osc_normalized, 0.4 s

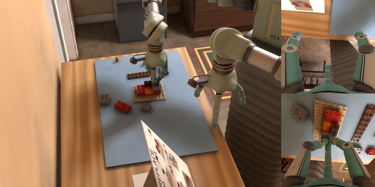R 384 -370 80, 0 0 -100, -84 -54 0, 2, tips 0 -9 146, 8 5 147, -7 4 147. L 482 -2 245, 0 0 -100, 0 -100 0, 142, tips 0 82 147, 71 -41 147, -71 -41 147. Base. Camera 1209 457 1066, -49 -55 -67, -72 69 -4

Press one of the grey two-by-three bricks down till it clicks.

[-0.006, 0.004, -0.087, 0.000, 0.000, 0.000, 0.99, 0.000, 0.020, -0.008, -0.035, -0.026, -0.012, 0.041, -0.021, -0.013, -0.003, 0.000, 0.001, 0.000, 0.000, 0.000, -1.00, 0.000, 0.000, 0.000, 0.000, 0.000, 0.000, 0.000, 0.000, 0.000, 0.000, 0.000, 0.000]
